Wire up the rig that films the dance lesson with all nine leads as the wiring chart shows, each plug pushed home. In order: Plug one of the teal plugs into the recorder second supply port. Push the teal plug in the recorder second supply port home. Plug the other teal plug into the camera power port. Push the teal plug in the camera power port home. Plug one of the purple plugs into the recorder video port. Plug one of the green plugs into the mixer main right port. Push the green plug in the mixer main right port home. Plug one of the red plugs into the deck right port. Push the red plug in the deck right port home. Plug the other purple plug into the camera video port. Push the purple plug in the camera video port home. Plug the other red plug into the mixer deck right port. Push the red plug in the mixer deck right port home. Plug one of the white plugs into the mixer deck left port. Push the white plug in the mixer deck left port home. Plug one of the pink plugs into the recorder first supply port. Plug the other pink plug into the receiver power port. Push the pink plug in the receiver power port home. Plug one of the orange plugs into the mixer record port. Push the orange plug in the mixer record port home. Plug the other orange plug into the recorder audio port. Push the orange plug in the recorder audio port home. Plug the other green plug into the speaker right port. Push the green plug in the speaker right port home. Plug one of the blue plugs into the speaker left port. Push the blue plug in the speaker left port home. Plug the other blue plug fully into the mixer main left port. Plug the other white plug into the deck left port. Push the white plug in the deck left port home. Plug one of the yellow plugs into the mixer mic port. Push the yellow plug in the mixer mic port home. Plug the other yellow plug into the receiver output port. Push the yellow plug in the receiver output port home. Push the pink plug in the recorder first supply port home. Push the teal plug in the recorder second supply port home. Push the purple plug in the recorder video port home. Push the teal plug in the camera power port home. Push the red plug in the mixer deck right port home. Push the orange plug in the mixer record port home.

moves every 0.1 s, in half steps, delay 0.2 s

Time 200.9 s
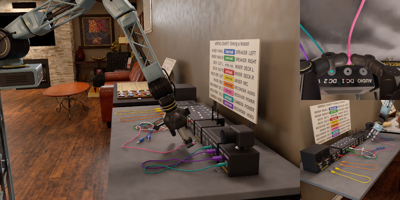C512 R541607532540591512484494599004t500484658i530626655m500511661r470626656e456447549

R534498504499498502500e511522522
R523498502e506514512
R518500505
R514498505
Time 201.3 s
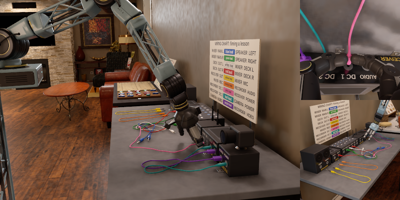C512 R549607533537592512481494598004t500484658i530626655m500511661r470626656e459453556

R512498504
R509502504
R508500503
R506496502
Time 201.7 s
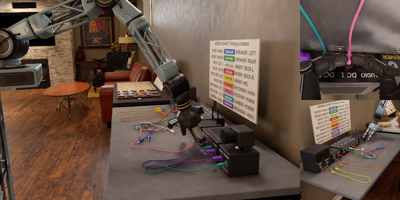C512 R551607533537592512482495598004t500484658i530626655m500511661r470626656e460454557

hold
R503500502
hold
hold
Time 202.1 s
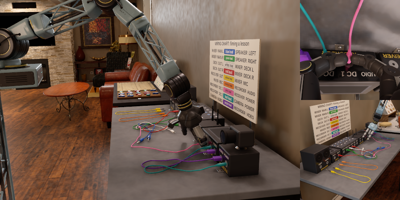C512 R552607533537592512482495598004t500484658i530626655m500511661r470626656e460454557

hold
hold
hold
R502498501
R502496501
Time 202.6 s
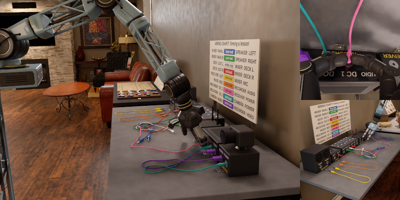C512 R552607533537592512482495598004t500484658i530626655m500511661r470626656e460454557

R503496502
R505498503
R508498503
R508500503
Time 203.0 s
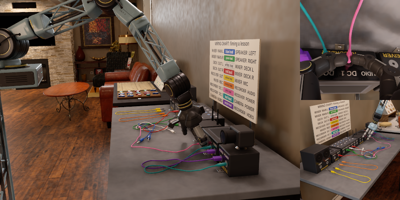C512 R552606533537592512482495598004t500484658i530626655m500511661r470626656e460454557

hold
Rr500504495
Rr500505494
Rr500506494
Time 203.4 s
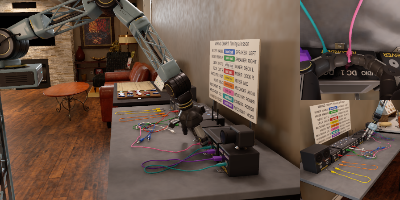C512 R553606533537592512481495598004t500484658i530626655m500511661r470626656e460454557

Rr500504496
Rt500505497m500493496r500502498
R500498503t500499500m500499500r500498502
Rm500501500r500494505
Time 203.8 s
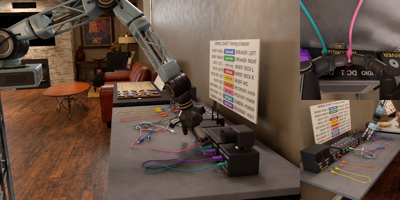C512 R553606533537592512481495598003t500484658i530626655m500511661r470629652e460454558

Rt500499500r500495505
R500500500t500498500m500502500
Rm500503500r500498502
R494502498t500495500m500506500
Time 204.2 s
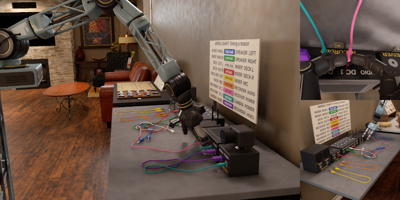C512 R553606534537592512481495598005t500483658i530626655m500512661r470627655e460454557

R487502498i500499501m500507499
R481502499500500497500t500497500m500505499r500501499
R480502498t500499500r500502498
R481504496
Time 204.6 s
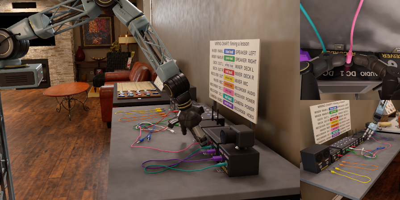C512 R551607534538592512481495598016t500479658i530625656m500518661r470623659e459452556

R486508500501500498500
R490514503501498498500i500500501r500503497
R493516500501498498500
R496514502501498498500
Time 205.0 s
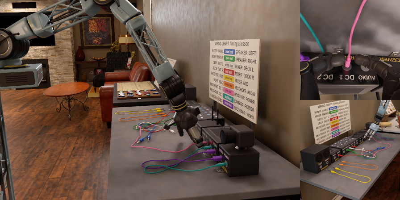C512 R547608533539591513480495598017t500479658i530625656m500519660r470622659e458451551

hold
hold
hold
hold
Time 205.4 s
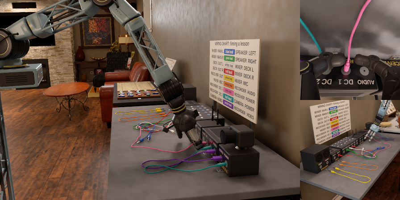C512 R547610534540591513480495598016t500480658i530625657m500519660r470622659e458452549

R498502499t500503500m500496499r500502498
R498502496t500505500m500495499
Rm500495500
Rt500504500m500495500r500503497
R502500501t500503500m500495500
R501500498t500503500m500495500
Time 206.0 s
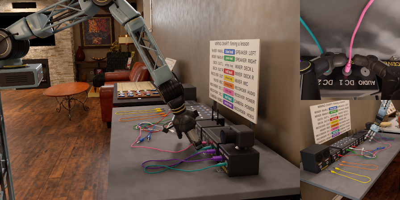C512 R547610533540591513479495598007t500484658i530625657m500514660r470621660e458452548

Rt500504500m500495500
R501498498t500504500m500495500
R506498502t500501500m500495500
R510500502m500498499
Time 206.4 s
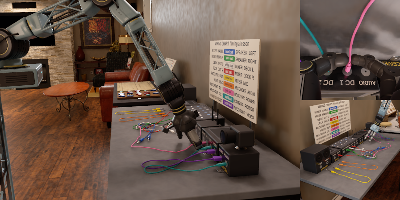C512 R547610533540591513479495598001t500486658i530625657m500510661r470621660e458452548

R516500501t500508495i500497503m500487492r500502498
R519498501t500515490i500493506m500477484r500498501
R520498502t500519487i500493506m500471478r500495504
R522500503t500518489i500492506m500471480r500493505
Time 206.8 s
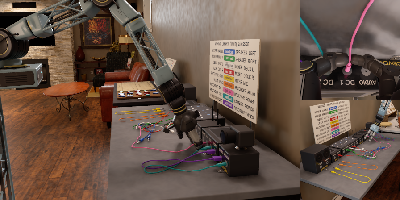C512 R548610533540591513480495598000t500487657i530624658m500509660r470620661e459453550

R519502504i500492506m500472482r500495504
Rt500516492i500492506r500497502
R515498506t500515492i500492505r500499500
R515494506i500492505
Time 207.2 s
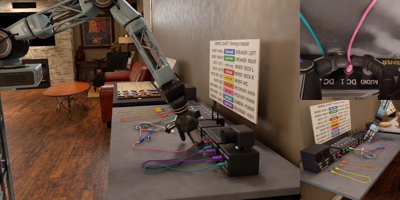C512 R549610533540591513480495598000t500490654i530614666m500508657r470609670e459454550

R517496504i500492505r500501499
R515498503500500500500i500492505
Ri500493504
Ri500496502
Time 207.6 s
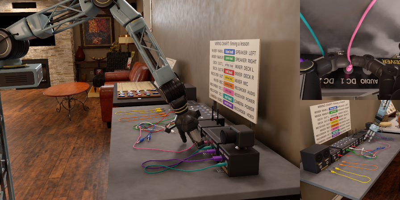C512 R549610533541590513480495598000t500489654i530605672m500508657r470603673e459454549

hold
R515500506i500498501
R514500505m500473484r500506496
R509500504t500509496i500505497m500481490r500510494
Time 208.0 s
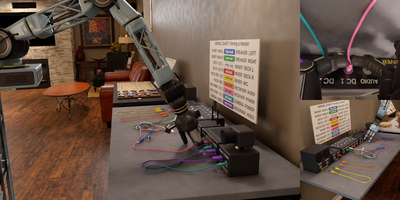C512 R549610533541590513480495598000t500489654i530599675m500508657r470603673e459454549

R502498504t500498501i500515491m500497499r500517488
R499498504t500490503i500524484m500509503r500513491
R501496506t500490503i500520486m500511503r500514489
R497490505t500490503m500513503r500507494
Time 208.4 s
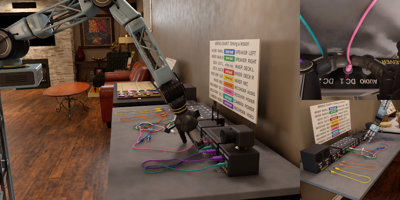C512 R549610533541590513480495598000t500486656i530612667m500509658r470616664e458453549

R494484501t500492502i500505495m500506501r500506494e494486501
R492476497t500494501m500502500
R487470498t500499500i500502498m500499500r500502498
R473450518502492501500t500502500i500505496
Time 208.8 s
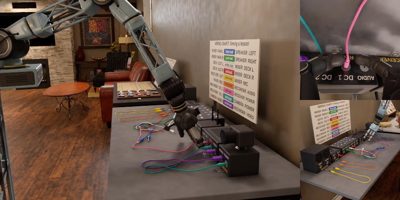C512 R548607534541590513480495598020t500477658i530621660m500520660r470623658e457450549

R454438538502484501500i500505496
R439440560502470501500
R425454575502456501500e464436492
R421476581503446502500e474456489
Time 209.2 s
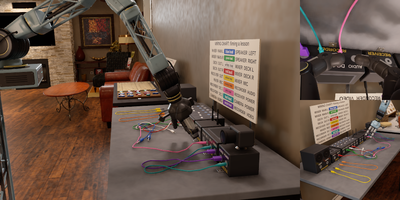C512 R539595541539590518468495595018t500478658i530624657m500519660r470625657e451437550

R421492581505440503500e485474494
R423502582504436505500e492486504
R423502582504434505500e495490514
R423500582504434505500e498494520
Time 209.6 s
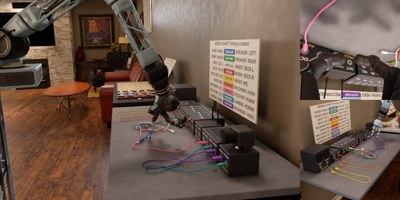C512 R523592558527590533433493574017t500478658i530623658m500519660r470625657e447430548

R423500582502436504500e500494527
R423502582502436504500e502496536
R423502582501436506500e503498544
R425510579501438506500
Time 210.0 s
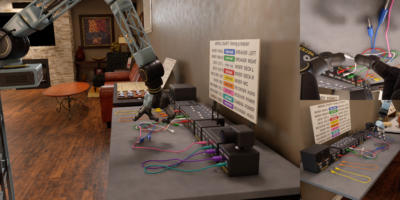C512 R506592575508590542407491536017t500478658i530623658m500519660r470625657e446428553

R429522577501444506500
R437540568501458506500
R448552556500472503500
R460550543500482503500
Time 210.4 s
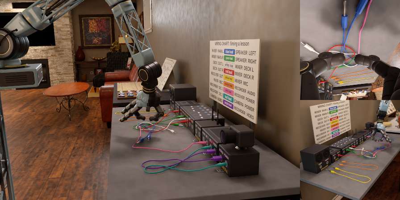C512 R491596591489590542401489497017t500478658i530623658m500519660r470625657e448430563

R471540531500488503500
R486522517500494500500
hold
hold
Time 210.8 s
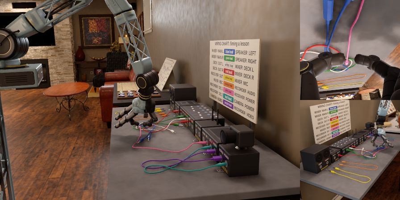C512 R484605598484590540402488487017t500478658i530623658m500519660r470625657e452436566

hold
R497520500e509516491
R494538501e516532487
R494544501e518536488
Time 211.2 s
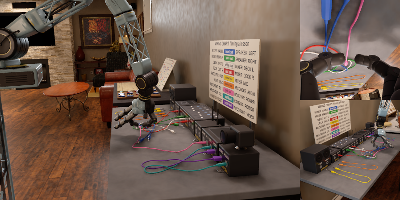C512 R484606598484590540401488488017t500478658i530623658m500519660r470625657e452436566

R496536502
R497528500
R498522499500500500500
hold
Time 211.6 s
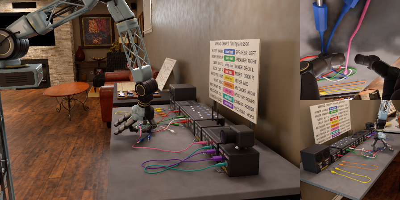C512 R483614598484590540402488488017t500478658i530623658m500519660r470625657e456443564

hold
hold
Rt500500501m500498500
R498504499t500503501m500495500
Rm500495500
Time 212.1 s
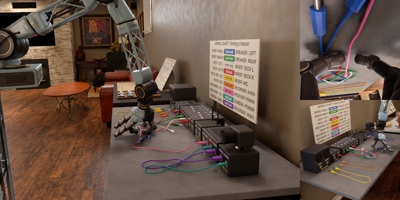C512 R483615598484590540401488487016t500479657i530623658m500519660r470625657e456444563

Rt500504500m500495500
Rt500504500m500495500
Rm500495500
Rt500503501m500495500
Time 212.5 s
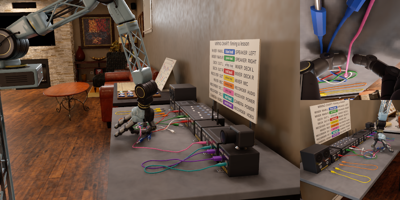C512 R483615598484590540401488488007t500482657i530623658m500513660r470625657e456444563

Rt500504501m500495500
Rm500495500
Rt500504500m500494499
Rt500500499m500497499
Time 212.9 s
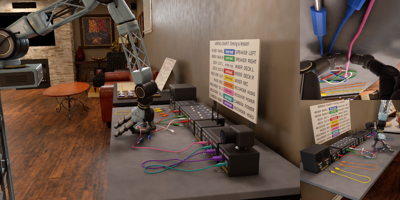C512 R483615598484590540401488488000t500485658i530623658m500509661r470625657e456444563

Rt500507496i500499500m500488492r500497503
Rt500514491i500496503m500478484r500493506
Rt500520487i500493506m500471477r500493506
Rt500518489i500493505m500474480r500492506
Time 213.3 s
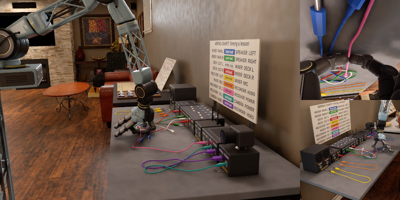C512 R483615598484590540401488488000t500487657i530619662m500505659r470622659e456444563

Ri500494504r500492506
Ri500494505m500474480r500492506
Ri500492505r500492505
Ri500492505r500492505
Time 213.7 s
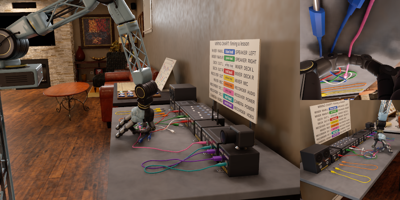C512 R483615598484590540402488488000t500488657i530614665m500504659r470613666e456444564

Ri500492505r500492505
Ri500492505r500492505
Ri500492505r500492504
hold
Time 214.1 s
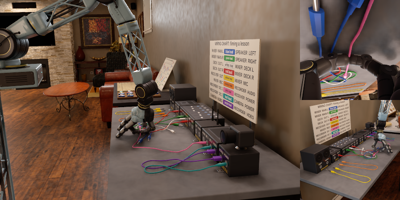C512 R483615597483590540402487488000t500488657i530612667m500505659r470603672e456444564

R502498501i500492505r500496502
R502492501i500492505r500496502
R502484501i500492505
R500480503i500492505
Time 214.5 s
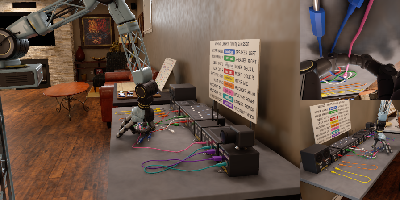C512 R483615597483590540402487488000t500488657i530609669m500505659r470597675e456444565

R499478502t500516490i500492505m500475481
R500478500t500513493i500492504m500479486r500497501
R500486500t500510495i500493503m500484490r500495502
Rt500508496i500497501m500487492r500496501
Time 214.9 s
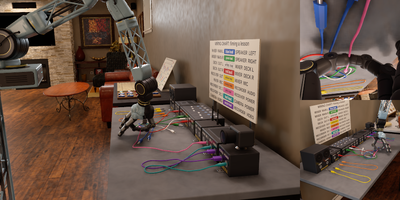C512 R483610598484590540402488488000t500488657i530599675m500505659r470594677e454440565

R500500500i500497501r500499500
Rr500502499
Rr500503499
R503488500
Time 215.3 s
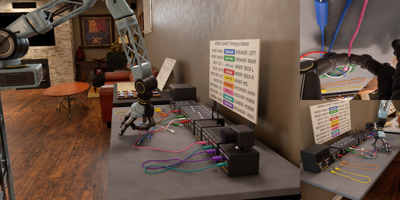C512 R483610598484590540402488488000t500488657i530594677m500505660r470591678e454439565

R506470502r500502499
R508450503i500501500
R509440501e475456507
R496444488
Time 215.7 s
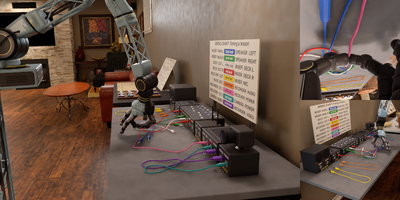C512 R484604598484590540402488488000t500488657i530594677m500505660r470594677e451435566

R475458470
R459478457i500500499
R456496452t500509495m500486491
R457520453
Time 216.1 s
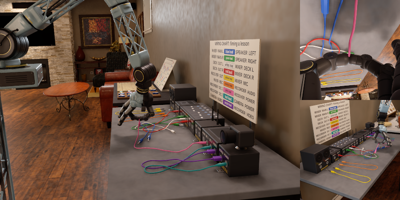C512 R480595593484590540401488488000t500488657i530595677m500505660r470594676e446426563

R465538456
R470550459
R473554462e519540455
R479552468e518540457
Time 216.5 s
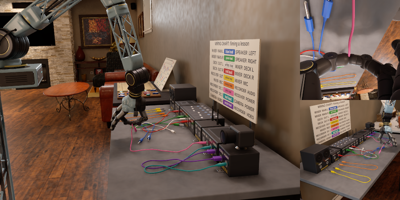C512 R472602583484590541402488487000t500488657i530595676m500505660r470594676e448430555

R483548476
R490538486t500510494m500484489
R497528493t500509495i500499501m500486491
R500516497
